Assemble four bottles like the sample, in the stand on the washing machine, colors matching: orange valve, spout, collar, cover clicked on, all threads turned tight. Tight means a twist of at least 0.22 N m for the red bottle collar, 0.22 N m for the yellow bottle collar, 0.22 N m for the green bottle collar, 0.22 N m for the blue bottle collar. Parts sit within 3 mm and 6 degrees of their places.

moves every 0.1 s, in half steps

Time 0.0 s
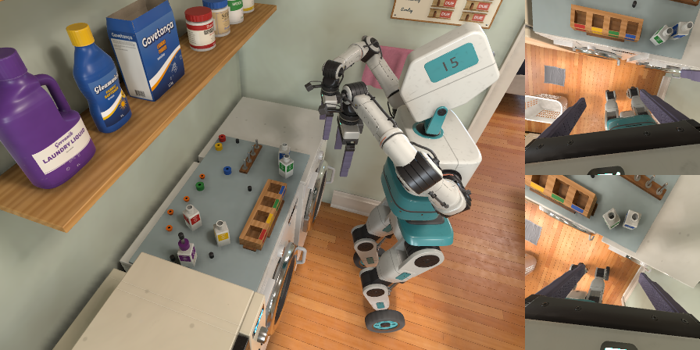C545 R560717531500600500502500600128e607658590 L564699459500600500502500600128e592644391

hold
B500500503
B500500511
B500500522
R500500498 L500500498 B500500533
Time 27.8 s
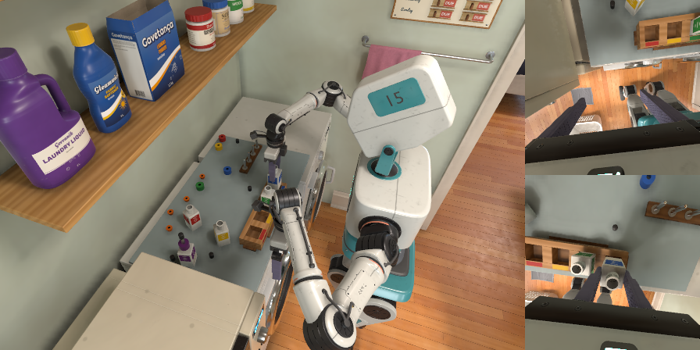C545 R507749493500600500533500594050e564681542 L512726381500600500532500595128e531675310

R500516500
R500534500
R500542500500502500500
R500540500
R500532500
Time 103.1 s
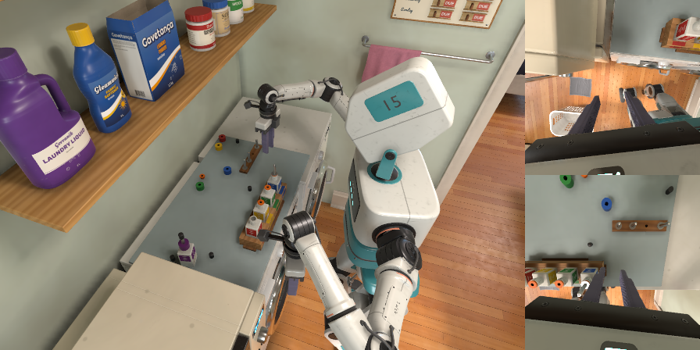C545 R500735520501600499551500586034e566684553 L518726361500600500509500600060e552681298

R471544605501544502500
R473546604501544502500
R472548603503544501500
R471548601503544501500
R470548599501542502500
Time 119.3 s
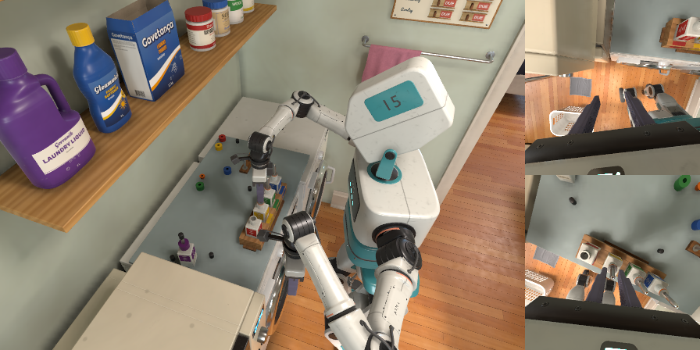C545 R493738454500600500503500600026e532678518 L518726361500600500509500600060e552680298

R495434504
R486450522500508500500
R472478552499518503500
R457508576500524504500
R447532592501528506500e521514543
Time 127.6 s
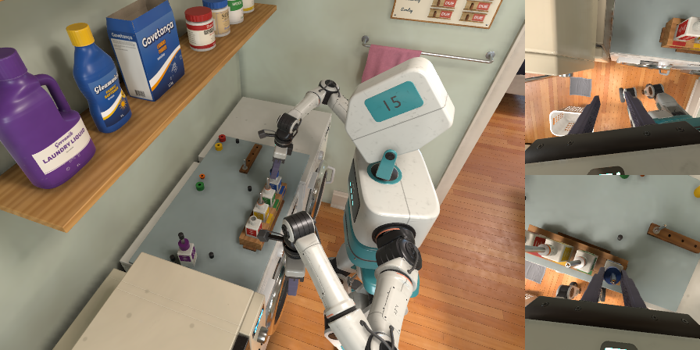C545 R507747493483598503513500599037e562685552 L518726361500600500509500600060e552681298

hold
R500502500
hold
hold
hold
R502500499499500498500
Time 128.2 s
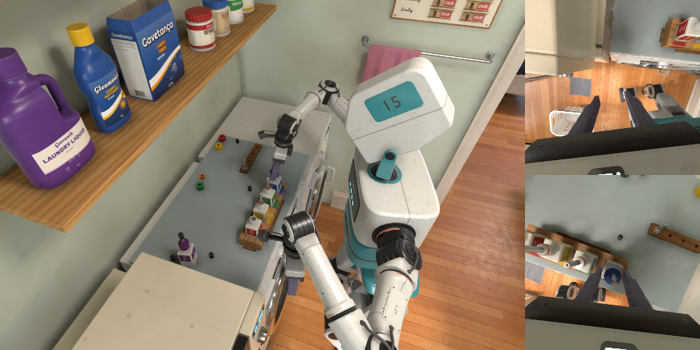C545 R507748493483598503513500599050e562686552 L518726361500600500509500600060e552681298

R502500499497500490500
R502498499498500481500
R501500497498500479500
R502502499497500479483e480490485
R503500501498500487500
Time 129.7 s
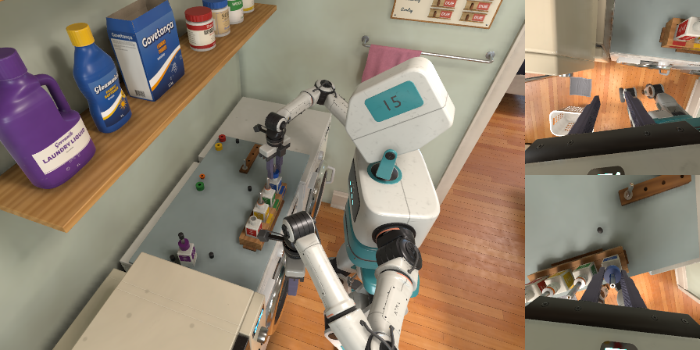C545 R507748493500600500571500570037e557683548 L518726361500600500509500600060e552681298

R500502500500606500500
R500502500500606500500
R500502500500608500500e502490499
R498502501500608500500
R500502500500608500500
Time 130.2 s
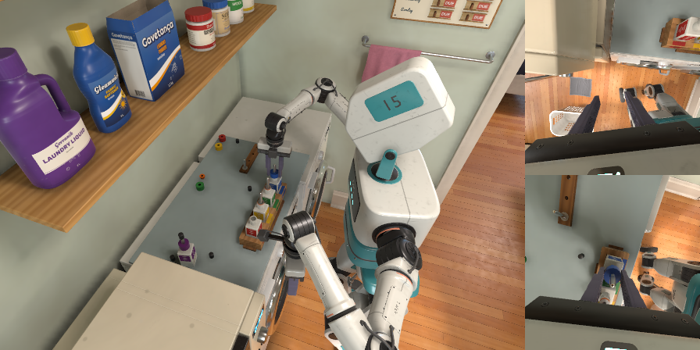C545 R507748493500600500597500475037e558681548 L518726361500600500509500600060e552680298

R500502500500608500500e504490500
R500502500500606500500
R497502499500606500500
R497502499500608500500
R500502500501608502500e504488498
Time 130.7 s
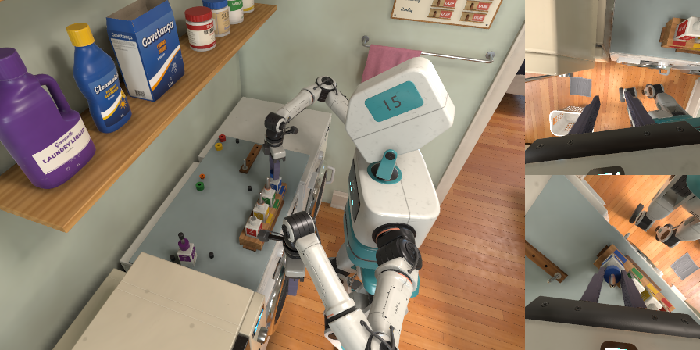C545 R507748493501600500529500404037e558679547 L518726361500600500509500600060e552681298

R500502500501608502500
R498502501500608500500
R498502501500608500500e501490497
R500502500501606502500
R500502500501606502500
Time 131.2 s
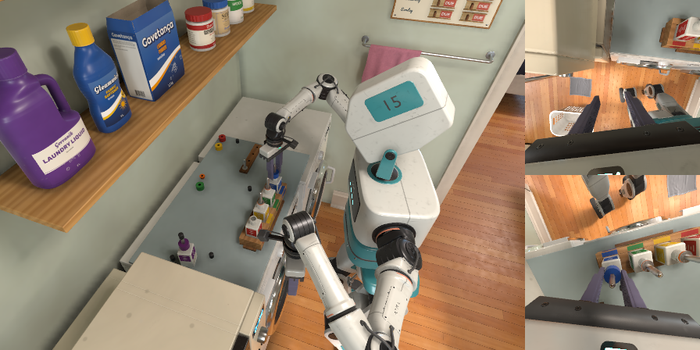C545 R507748492500600500425500433037e559676547 L518726361500600500509500600060e552681298

R498502501500608500500e503488496
R498502501500608500500
R498502501501608502500
R498502501501600502500
R498502501500562500500
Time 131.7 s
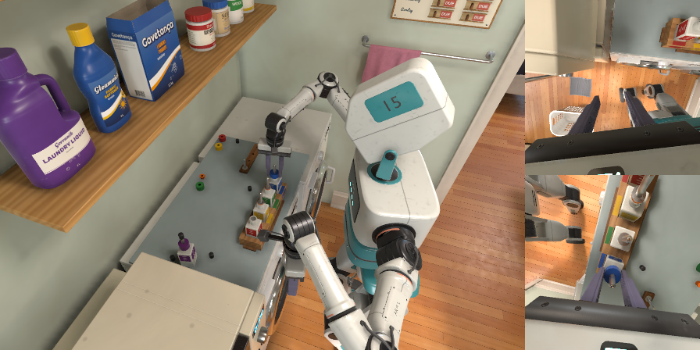C545 R507748493500600500404500528037e559674546 L518726361500600500509500600060e552681298

hold
hold
hold
R500502500501500502510
R500502500501500502509
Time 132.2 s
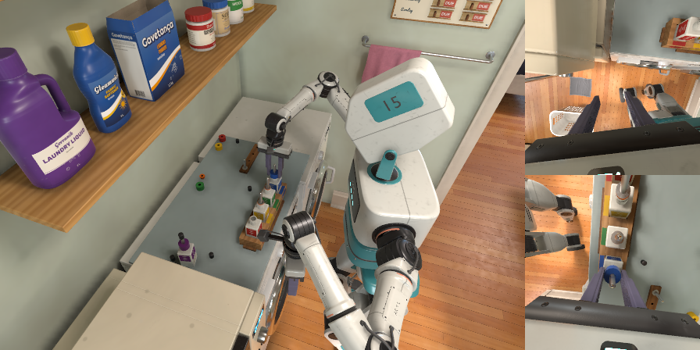C545 R507748493500600500407500537037e559674546 L518726361500600500509500600060e552681298

R498502501500500500500
hold
hold
hold
R501498497500474500500e502492499
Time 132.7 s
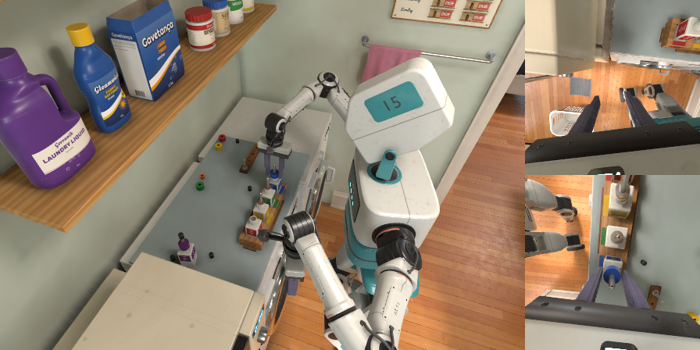C545 R507749493500600500406500534046e559674546 L518726361500600500509500600060e552681298

R500498500500428500500
R500500500500396500500
R500502500500388500500
R500500500500388500500
R500500500500386500500e499506503
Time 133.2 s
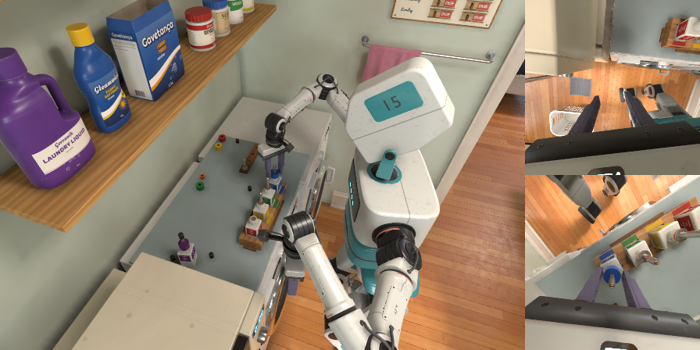C545 R507748492500600500420500440046e559676547 L518726361500600500509500600060e552681298

R500500500500386500500
R500500500500386500500
R500500500500388500500
R500500500500388500500e498508501
R500500500500386500500
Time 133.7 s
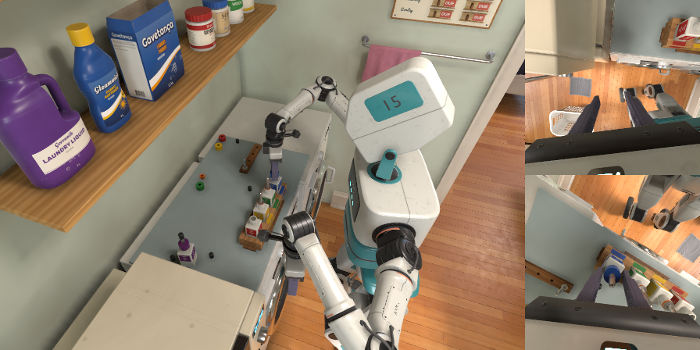C545 R507748492500600500516500401046e558679547 L518726361500600500509500600060e552681298

R500500500500386500500
R501500502500388500500e501506502
R500500500500388500500
R499500498500386500500
R500500500500386500500e498508501
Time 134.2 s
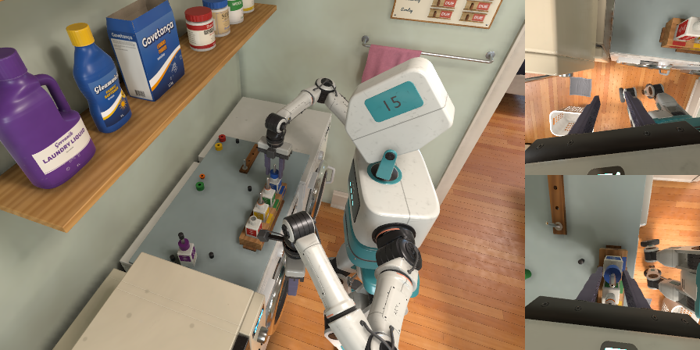C545 R507748492500600500595500469046e558681548 L518726361500600500509500600060e552681298

R501500502500386500500
R500500500500388500500
R500502500499388498500e497504499
R498500501500386500500
R500500500500386500500
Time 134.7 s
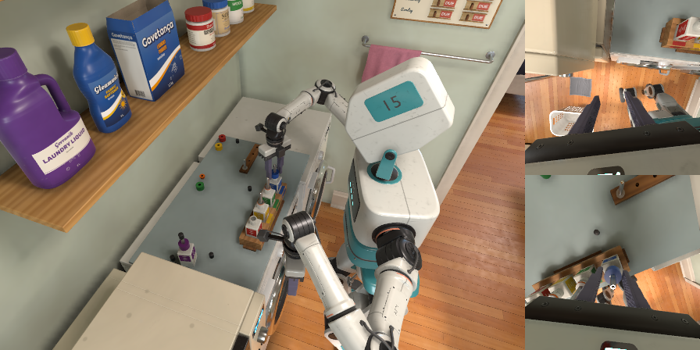C545 R507748493500600500572500570046e558683549 L518726361500600500509500600060e552681298

R502500499502386499500
R500500500502388499500e497502499
R500500500500388500500
R500500500500386500500
R500500500500386500500
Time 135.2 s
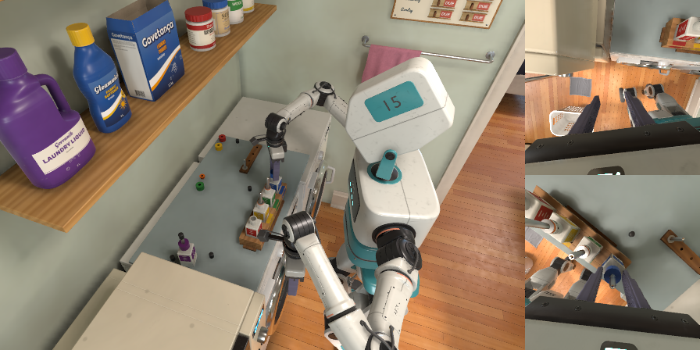C545 R507748492500600500471500596046e557686549 L518726361500600500509500600060e552681298

R498500501500412500487e500500500
R500500500500460500500
hold
R500500500
R500500500500500500500
hold
R500500500500526500500
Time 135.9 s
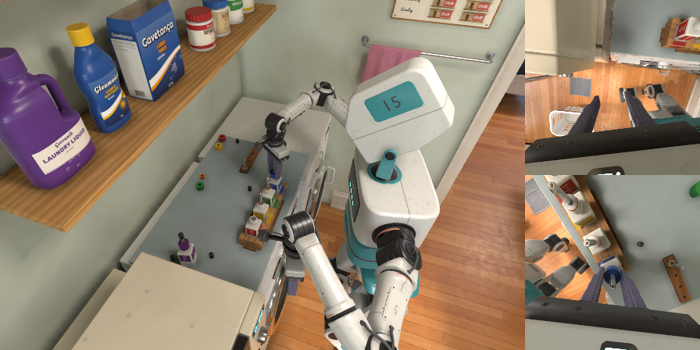C545 R507748492500600500445500584037e557686549 L518726361500600500509500600060e552681298

R500500500500574500500
R500500500500604500500
R500500500500612500500e502490499
R500500500500614500500
R500500500500616500500
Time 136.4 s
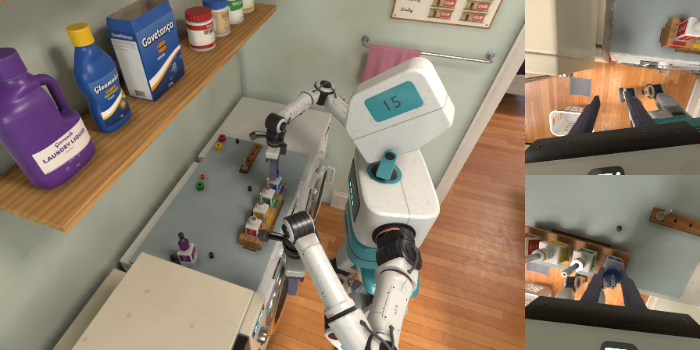C545 R507749493500600500533500594037e557684548 L518726361500600500509500600060e552681298

R500500500500616500500
R500500500500614500500e502490499
R500500500498614501500
R499500498498614501500
R499500498500614500500e501488497
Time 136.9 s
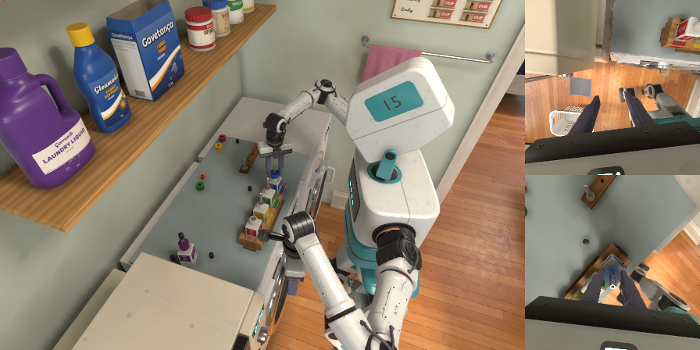C545 R507749493500600500599500513037e558683548 L518726361500600500509500600060e552681298

R499500498500614500500
R499500498501614502500
R500500500499616503500
R498500501498616501500e504490500
R498500501498614501500
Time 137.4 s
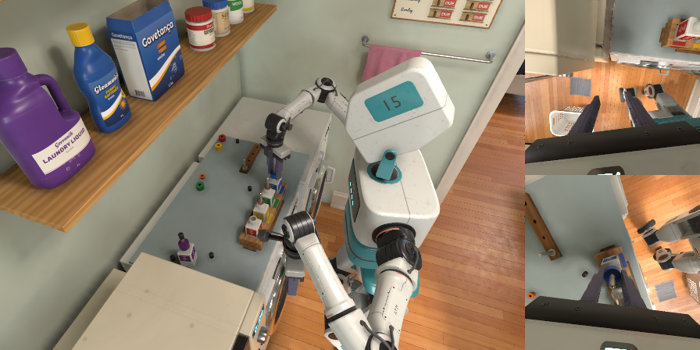C545 R507749493501600500557500418037e558680548 L518726361500600500509500600060e552681298

R499500498501614502500
R500500500501614502500e504488498
R498500501500614500500
R498500501500616500500
R500500500501616502500
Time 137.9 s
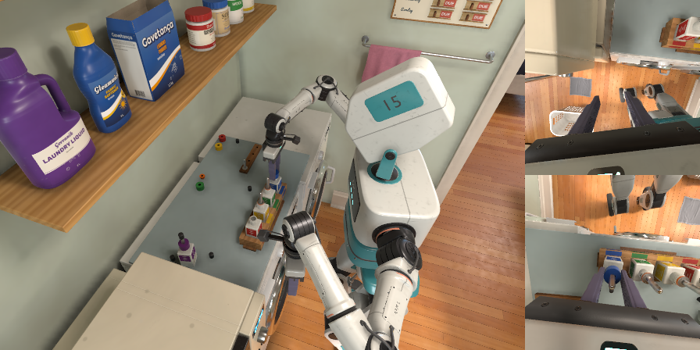C545 R507749493501600500452500412037e558678547 L518726361500600500509500600060e552680298

R500500500501614502500e503486496
R498500501500614500500
R498500501500614500500
R500500500501614502500e502486495
R500500500501614502500
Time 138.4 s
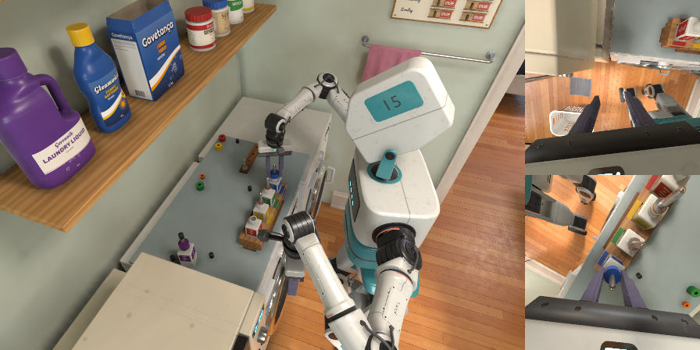C545 R507749493500600500400500502037e559674547 L518726361500600500509500600060e552681298

R500500500500588500500
R498500501500542500500
hold
hold
R500500500500500500510
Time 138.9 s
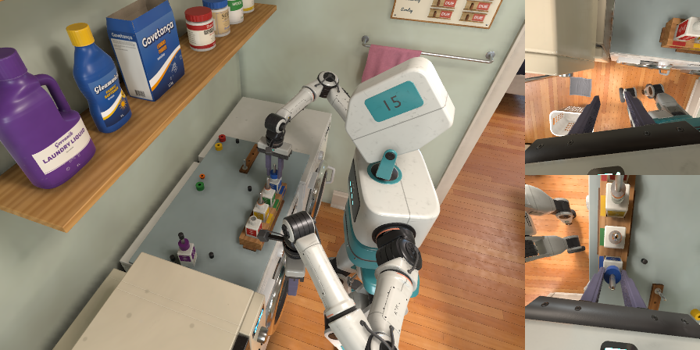C545 R507749493500600500409500541037e559674546 L518726361500600500509500600060e552681298

R500500500500500500509
hold
hold
R500500500501492502500
R500500500501452502500
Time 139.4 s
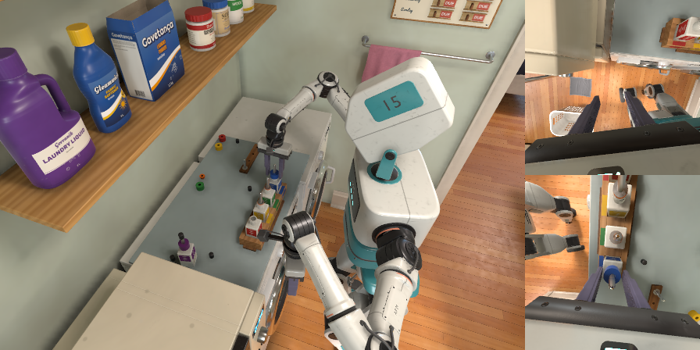C545 R507749493500600500406500534046e559674546 L518726361500600500509500600060e552681298

R500500500500408500500e498506501
R500500500500390500500
R500500500500386500500
R500500500500384500500
R500500500500386500500e498506501
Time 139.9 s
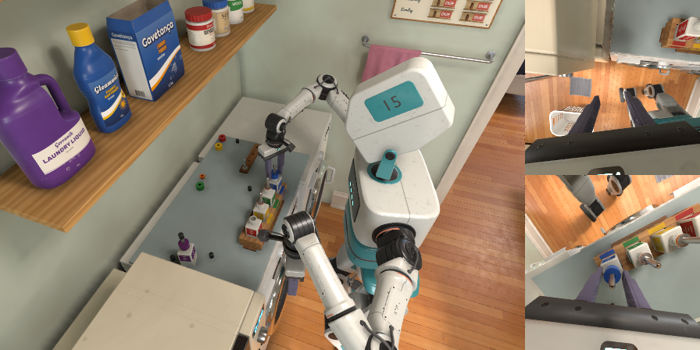C545 R507749493500600500424500435046e559677547 L518726361500600500509500600060e552681298

R500500500500386500500
R500500500500386500500
R500502500500386500500
R500500500500386500500e498506501
R500500500500386500500
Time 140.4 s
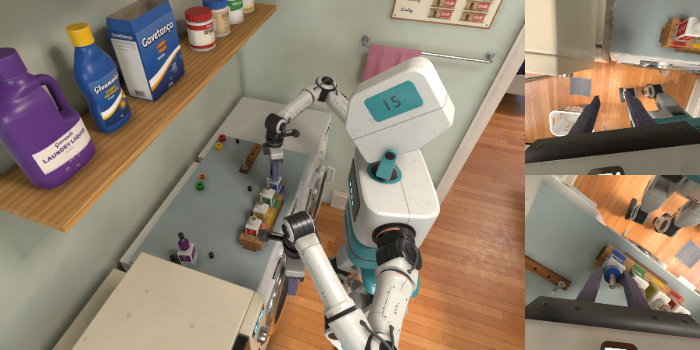C545 R507749493500600500523500403046e558679548 L518726361500600500509500600060e552680298

R500500500500386500500
R500500500500386500500e497506499
R500500500500384500500
R500500500500384500500
R500500500500386500500
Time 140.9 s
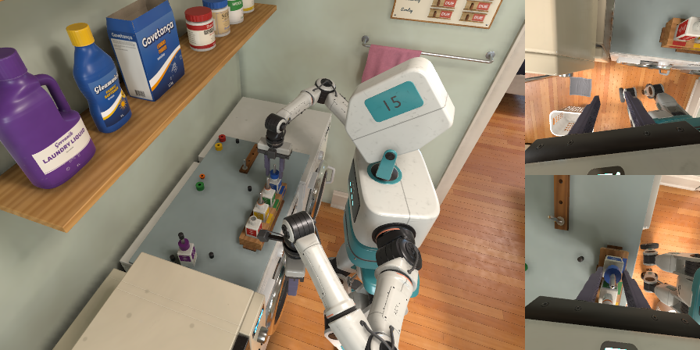C545 R507749492500600500597500477046e558682548 L518726361500600500509500600060e552681298

R500500500500386500500e501504502
R500500500500386500500
R500500500500386500500
R500500500500386500500e498506501
R500500500500386500500
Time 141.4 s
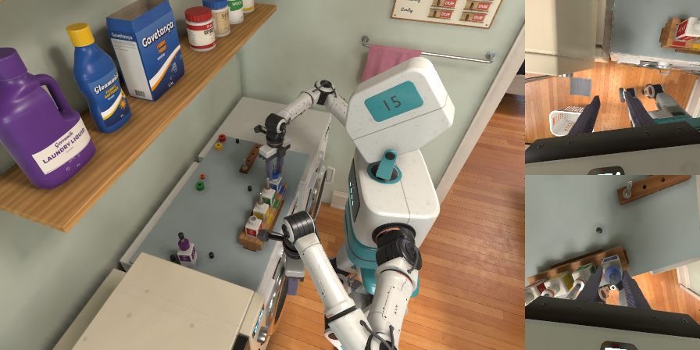C545 R507749492500600500565500576046e558684549 L518726361500600500509500600060e552680298

R500500500500386500500
R500502500502386499500e497504499
R498500501502386499500
R500498500500384500500
R500500500500392500487
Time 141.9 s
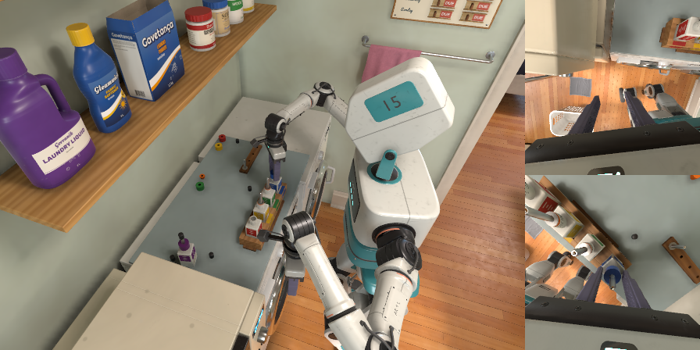C545 R507749493500600500462500592046e557686549 L518726361500600500509500600060e552681298

R500500500500434500500
R500500500500478500500e503494501
hold
hold
hold
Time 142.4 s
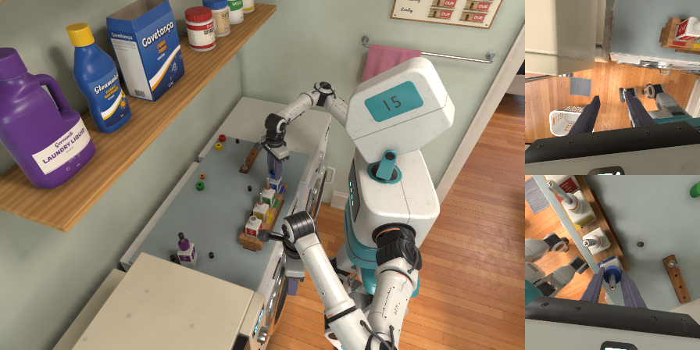C545 R507749493500600500445500583037e557686549 L518726361500600500509500600060e552681298

R500500500500508500500
R500500500500550500500
R500500500500592500500
R500500500500610500500
R500500500500614500500e502490499
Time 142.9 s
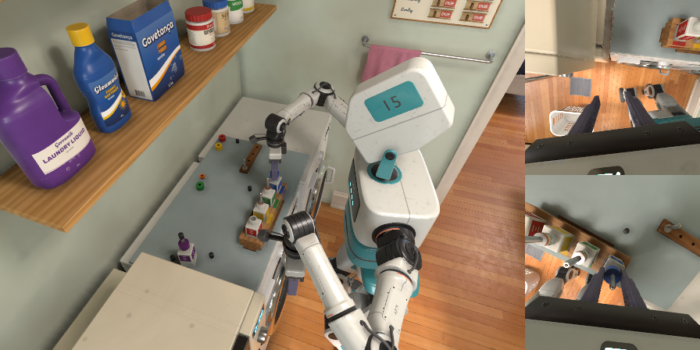C545 R507749493500600500511500599037e557686549 L518726361500600500509500600060e552681298

R500500500500614500500
R500500500500614500500
R500500500500616500500e502490499
R499500498498616501500
R499500498498614501500
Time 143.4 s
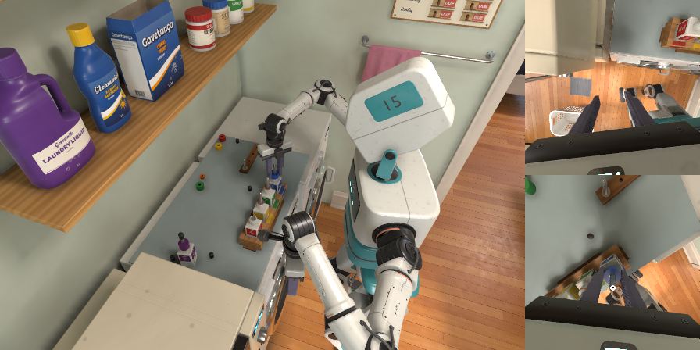C545 R507749493500600500594500535037e557683548 L518726361500600500509500600060e552680298

R499500498500614500500e502492499
R499500498500614500500
R500500500501614502500
R500500500499614503500e504490500
R500500500499616503500
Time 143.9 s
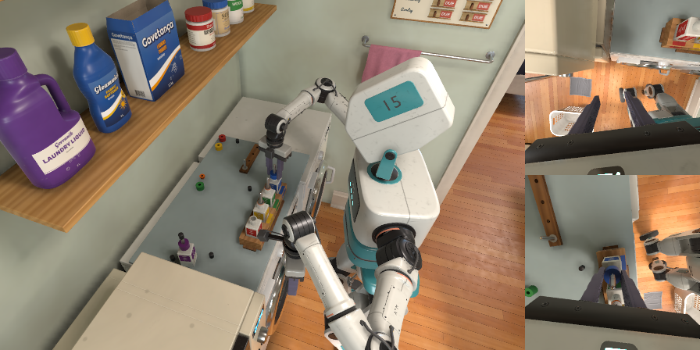C545 R507749493500600500574500433037e558681548 L518726361500600500509500600060e552681298

R498500501500616500500
R498500501500614500500e501490497
R498500501501614502500
R500500500501614502500
R500500500501614502500e504488498
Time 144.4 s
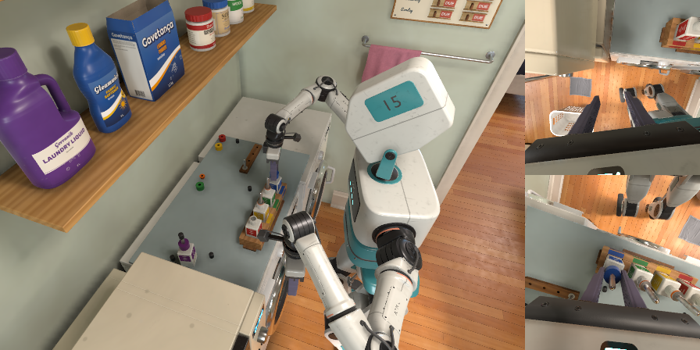C545 R507749492500600500473500404037e558679548 L518726361500600500509500600060e552681298

R498500501500616500500
R498500501500616500500
R500502500501614502500e504488498
R500500500501614502500
R498500501500614500500
